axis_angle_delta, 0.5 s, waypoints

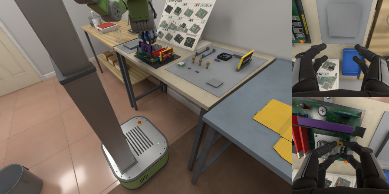R 386 181 871, 0 -1 -100, -17 99 -1, 14, tips 18 -15 146, 18 15 146, -18 8 144, -18 -7 144. L 456 392 943, 0 0 -100, 3 100 0, 72, tips 18 44 147, 18 -44 147, -18 -44 147, -18 44 147. Base. Camera -133 -555 1193, 37 65 -66, 80 -58 -13

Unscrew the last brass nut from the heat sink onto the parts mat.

right position: -0.1 -0.9 0.0; rotation: 0.01 -0.01 -1.00 29.5; gripper: 0.0; thumb: 0.0 1.2 -0.5; index: 0.0 -1.7 -0.8; middle: 0.0 -1.3 -0.6; ring: 0.0 1.3 -0.6
left position: 0.0 0.0 0.0; thumb: 0.0 0.0 0.0; index: 0.0 0.0 0.0; middle: 0.0 0.0 0.0; ring: 0.0 0.0 0.0
base: 0.0 0.0 0.0
